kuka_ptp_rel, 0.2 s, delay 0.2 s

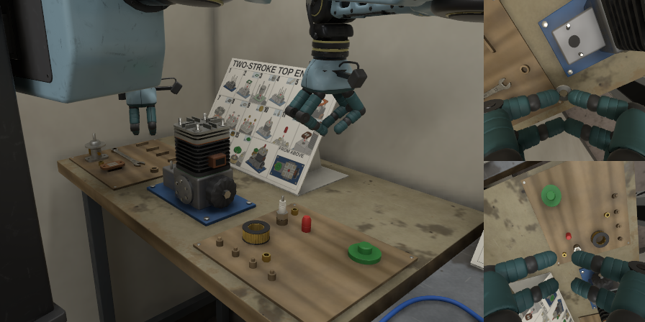R joints 81 68 -90 127 -98 85 89, 382 -233 195, 0 1 -100, -87 50 0, 14, tips 19 -15 109, 19 15 109, -19 15 109, -19 -15 109. L joints 87 61 -113 130 -108 72 -58, 342 198 122, 1 0 -100, -65 -76 -1, 8, tips 19 11 109, 19 -13 109, -19 -6 108, -19 7 108. Torso joints 841. Base. Camera -278 -561 412, 74 57 -34, 61 -79 0

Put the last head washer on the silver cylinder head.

R: PTP_REL {A1 0.02, A2 -0.03, A3 0.01, A4 0.03, A5 0.00, A6 0.03, A7 0.06}
R: GRIP(14.4)
L: PTP_REL {A1 1.96, A2 -7.02, A3 3.29, A4 -0.37, A5 4.21, A6 2.83, A7 3.71}
L: GRIP(0.0)
